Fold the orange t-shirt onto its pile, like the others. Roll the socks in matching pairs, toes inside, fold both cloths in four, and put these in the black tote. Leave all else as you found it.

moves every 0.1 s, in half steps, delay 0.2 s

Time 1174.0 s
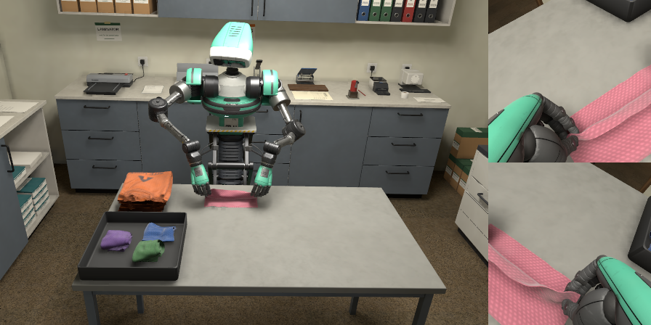C526 R463738664522593530519526406000t514546621i519557626m504554624r487550622l472553609e398668739 L516739665476593528510473596000t516454622i522441626m504446624r487449622l473447610e567695751

hold
hold
hold
R500504496504500500500 L501502497506500501500
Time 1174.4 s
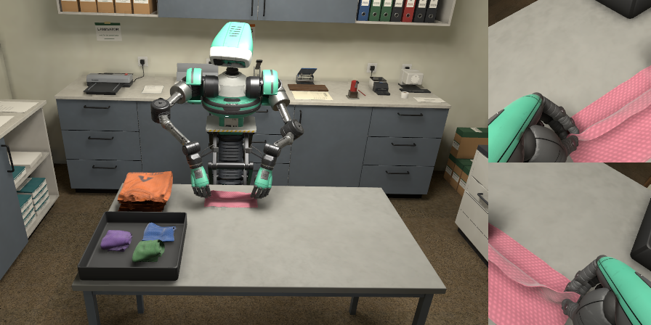C526 R463738663521592533519529406000t514546621i519557626m504554624r487550622l472553609e400668738 L516740664476592531510471595000t516454622i522441626m504446624r487449622l473447610e565694750

R501508490509500499500 L500506493510500501500
R501512486513500502500 L500512488513500502500
R501514483515500502500 L501516486514500501500
R502518485517500501500 L501516486516500500500
